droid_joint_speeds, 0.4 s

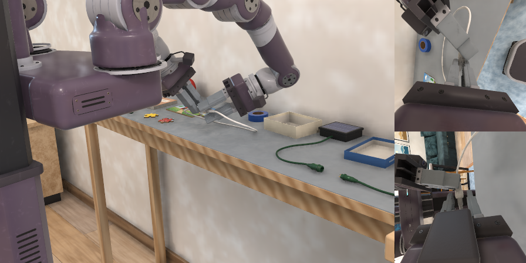R joints -4 80 13 49 -138 -94 96, 423 -18 74, -66 63 -41, 53 0 -85, 32. L joints -22 -10 98 67 148 9 -40, 426 20 84, 47 -29 -83, -87 2 -50, 13. Torso joints 742. Base. Camera -501 -925 413, 67 68 -29, 70 -71 -6

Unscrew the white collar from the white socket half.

[0.00, -0.01, 0.00, 0.01, 0.00, 0.00, 0.00, 1.00, 0.00, 0.00, -0.02, 0.01, -0.01, 0.00, 0.00, 1.00, 0.000, 0.000, 0.000, 0.000]
